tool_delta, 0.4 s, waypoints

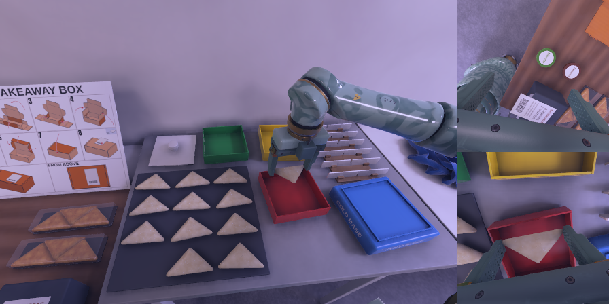R 156 400 337, 0 100 0, 98 0 18, 87. L -463 316 -68, 1 100 -1, -35 1 94, 110. Base. Head -21 46. Camera 471, 0 71 70, 100 0 0

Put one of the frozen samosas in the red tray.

R505497528500499498497 L500500500 B500500500 E501500
